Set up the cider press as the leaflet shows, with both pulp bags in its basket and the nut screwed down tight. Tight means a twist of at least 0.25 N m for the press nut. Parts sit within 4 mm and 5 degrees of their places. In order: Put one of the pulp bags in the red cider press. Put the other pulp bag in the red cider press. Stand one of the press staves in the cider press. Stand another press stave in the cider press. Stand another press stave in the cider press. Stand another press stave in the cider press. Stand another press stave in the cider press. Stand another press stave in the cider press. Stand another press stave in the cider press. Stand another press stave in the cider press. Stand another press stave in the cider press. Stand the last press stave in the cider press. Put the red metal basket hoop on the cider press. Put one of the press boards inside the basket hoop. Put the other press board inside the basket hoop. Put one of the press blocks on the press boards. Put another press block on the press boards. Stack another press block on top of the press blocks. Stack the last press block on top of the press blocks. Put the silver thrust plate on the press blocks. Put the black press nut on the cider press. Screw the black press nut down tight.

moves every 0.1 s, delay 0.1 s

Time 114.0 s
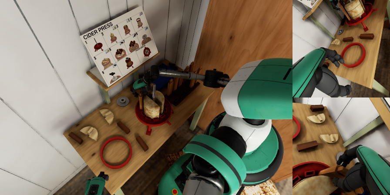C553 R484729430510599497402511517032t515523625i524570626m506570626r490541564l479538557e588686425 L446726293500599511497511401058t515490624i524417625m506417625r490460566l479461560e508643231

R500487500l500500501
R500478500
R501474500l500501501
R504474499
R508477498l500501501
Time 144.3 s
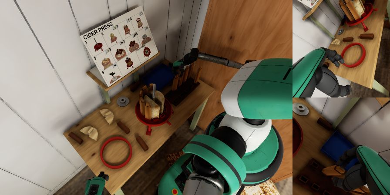C553 R549731480510599490427514567031t515524625i524570626m506570625r490541566l479539560e641681436 L446726293500599511497511401058t515490624i524417625m506417625r490460566l479461560e508643231

R500501509
R500500502
hold
hold
R499510500500500501500
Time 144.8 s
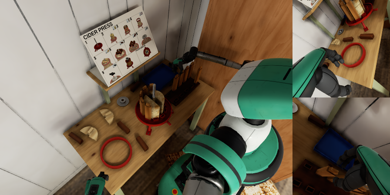C553 R549732484510599490430514570031t515524625i524570626m506570625r490541566l479539560e640681436 L446726293500599511497511401058t515490624i524417625m506417625r490460566l479461560e508643231

R498520500
R498527500499500501500
R498526501
R499525500
R500522499e498504498
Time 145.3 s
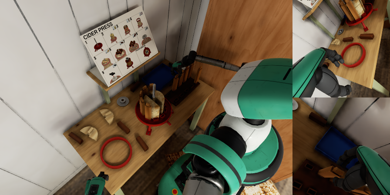C553 R548743484509599489430514570031t515524625i524570626m506570625r490541566l479539560e638685435 L446726293500599511497511401058t515490624i524417625m506417625r490460566l479461560e508643231

R501513500
hold
hold
hold
Rt500505500i500495500m500497500
Rt500507500i500492500m500495500
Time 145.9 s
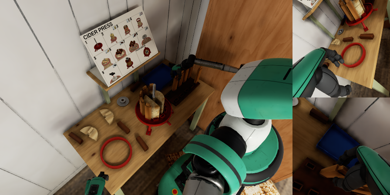C553 R548747484509599490430514570031t515524625i524570626m506570625r490541566l479539560e638685435 L446726293500599511497511401058t515490624i524417625m506417625r490460566l479461560e508643231

Rt500507499i500492499m500495500
Rt500506499i500492499m500495500
Rt499505500i500493500m500495500
Rt500499500i500499500m500495500
Rm500494500
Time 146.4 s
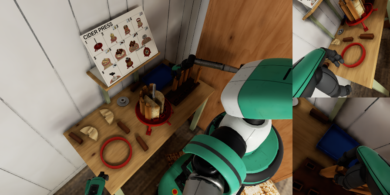C553 R548747484509599490430513570016t515530625i525560626m506562626r490541566l479539560e638685435 L446726293500599511497511401058t515490624i524417625m506417625r490460566l479461560e508643231

Rt500504499i499495499m500499500
Rt500513497i499492498m500498498r500500498l500500499
Rt501519495i498490497m499496497r500500497l500500497
Rt502521493i498489496m499492496l501500497
R500499500r500500497
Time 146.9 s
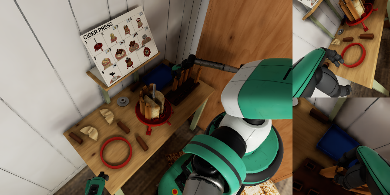C553 R548747484509599490430513570014t514531625i524559626m506561625r490540564l479539558e638685435 L446726293500599511497511401058t515490624i524417625m506417625r490460566l479461560e508643231

R500492500r500500497l501501497
R500483500500499500500
R500476499500498500500r500500497l500500498
R501475497500496500500i497488496r500500497l500500498
R501478493500492500500
